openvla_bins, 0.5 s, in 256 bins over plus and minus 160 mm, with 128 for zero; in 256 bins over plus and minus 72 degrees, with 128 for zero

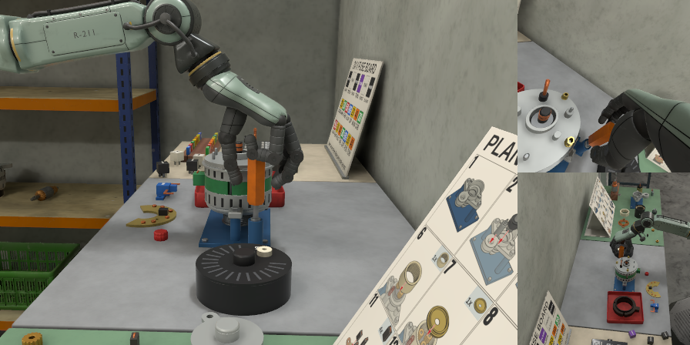R -3 4 770, -2 97 25, 100 4 -7, 45, tips 19 24 149, 31 88 150, 8 88 150, -13 49 80. Base. Camera 323, 2 -97 -25

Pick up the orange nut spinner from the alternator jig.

127 129 128 128 128 128 74 128 134 128 128 123 128 128 123 128 128 128 128 128 128 128
